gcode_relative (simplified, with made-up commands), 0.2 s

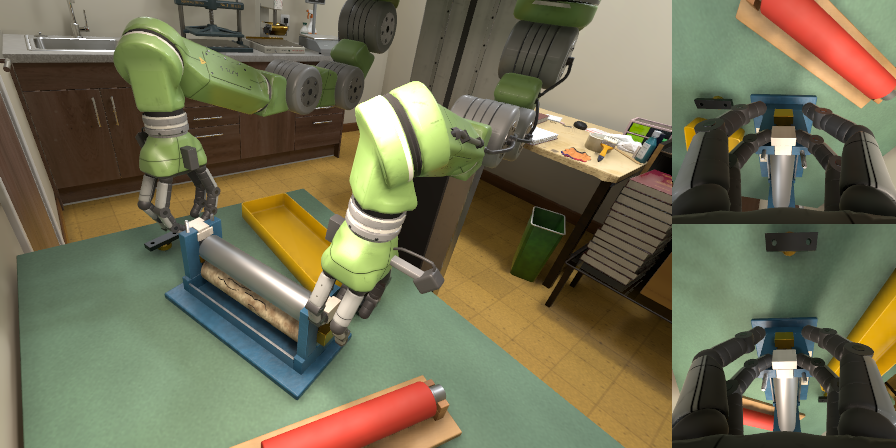R 663 -160 985, 0 11 -99, -100 0 0, 40, tips 19 -28 146, 18 28 146, -18 20 146, -18 -20 146. L 661 163 984, 0 -10 -99, 100 0 0, 39, tips 18 28 147, 18 -28 146, -18 -20 146, -18 20 146. Base. Camera 955 312 1336, -72 -43 -54, -57 81 11

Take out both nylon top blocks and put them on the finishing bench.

T1 G91 G1 X-0.2 Y-0.4 Z12.3 A0.0 B0.0 C0.0 S39.9
T2 G91 G1 X0.7 Y-0.1 Z13.2 A0.0 B0.0 C0.0 S39.8
